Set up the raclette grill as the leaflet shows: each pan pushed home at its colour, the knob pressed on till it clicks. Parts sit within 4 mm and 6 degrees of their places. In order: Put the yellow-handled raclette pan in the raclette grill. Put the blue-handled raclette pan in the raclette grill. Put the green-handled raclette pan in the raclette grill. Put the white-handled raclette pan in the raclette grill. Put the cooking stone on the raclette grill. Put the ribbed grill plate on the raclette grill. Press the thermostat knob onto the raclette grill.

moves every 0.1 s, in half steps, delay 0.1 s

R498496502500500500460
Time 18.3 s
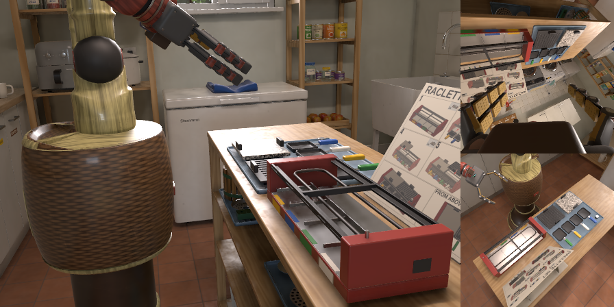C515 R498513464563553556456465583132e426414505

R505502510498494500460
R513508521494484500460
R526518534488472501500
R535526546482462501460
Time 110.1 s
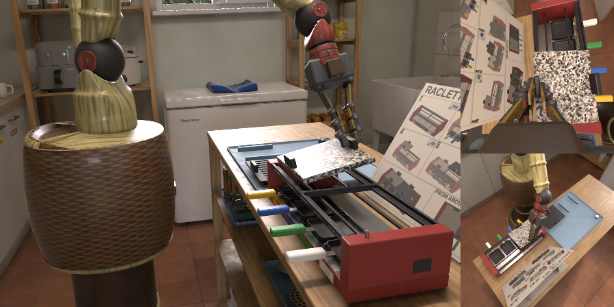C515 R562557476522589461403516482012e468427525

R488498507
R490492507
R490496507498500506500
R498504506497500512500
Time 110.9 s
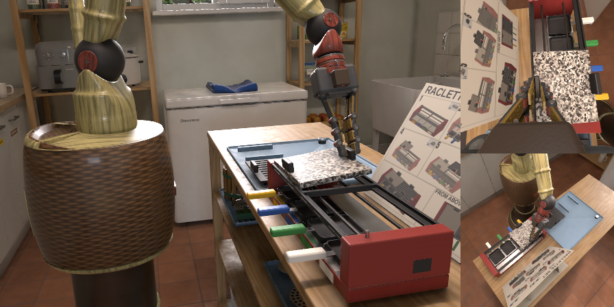C515 R562564478511591460402504482012e475432524

R500506502501500512500
R500504500503500510500
R500506500503500510500
R500504500
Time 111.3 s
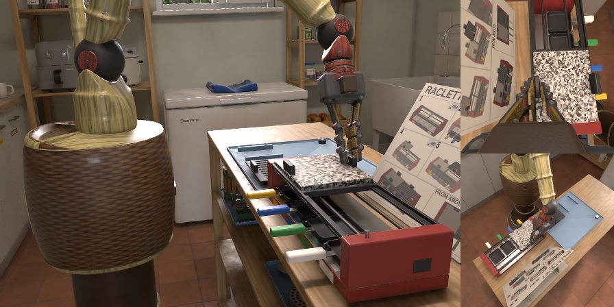C515 R563568477504592461402496482012e481436523

R500500502
hold
hold
R498500500500500500518
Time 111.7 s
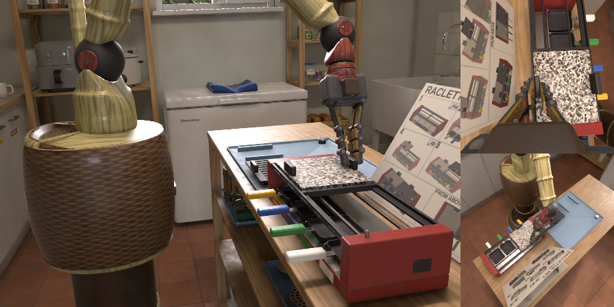C515 R564568477503592461402496482012e482437523

hold
hold
hold
hold
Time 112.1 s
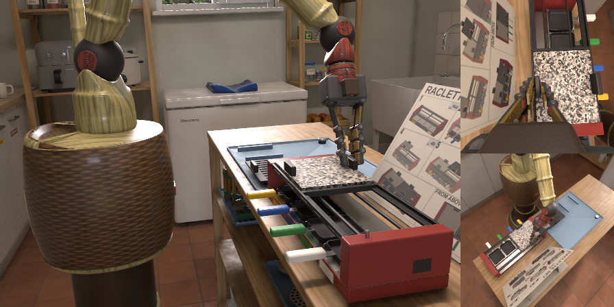C515 R564568477504592461402496482023e483437523

hold
hold
hold
R494464502
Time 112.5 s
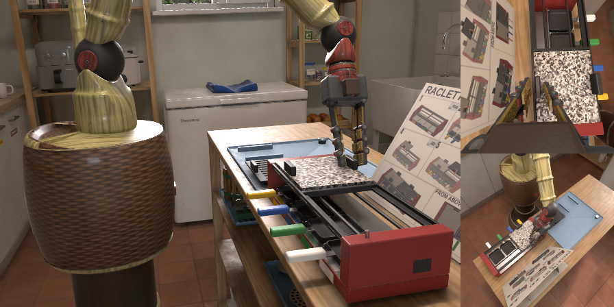C515 R564568477503592461402496482030e483437523

R493428509500500500504
R490408535
R480424565502500500500
R476456594
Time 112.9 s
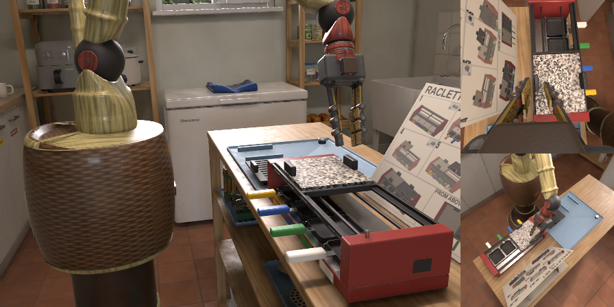C515 R562554484504592461402496482033e475429527

R473488608502500498500
R471514612
R473524610
R471534608
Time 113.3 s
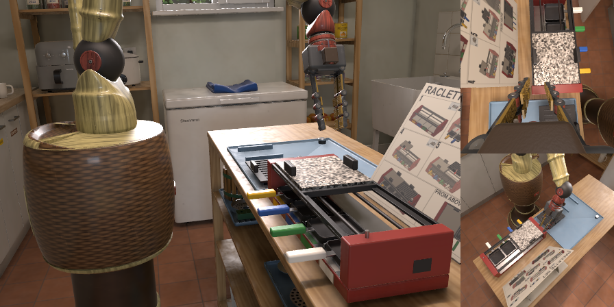C515 R557554506505592462402498481034e470426537

R471538608502500500500
R471540608e511508543
R471538608502498498500e513508545
R471538606
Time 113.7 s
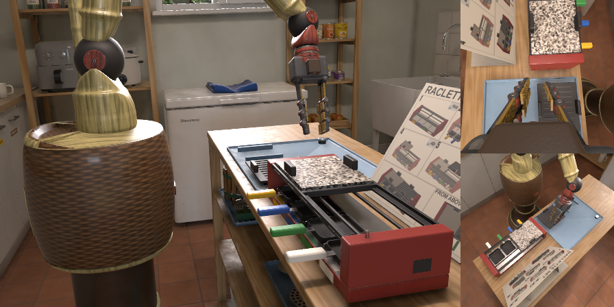C515 R552562526506592462402498481034e470427544

R473538602
R478530584504500500500
R482524561
R488514537
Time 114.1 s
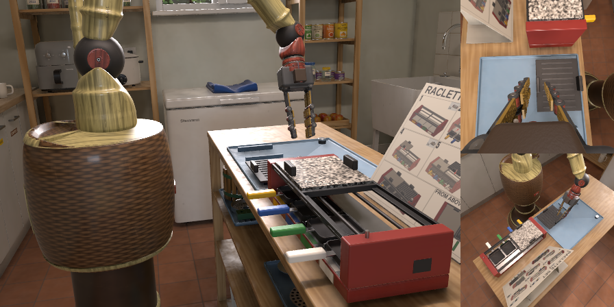C515 R548569546507592462402499481034e471430553

R493506518
R496500506
hold
hold
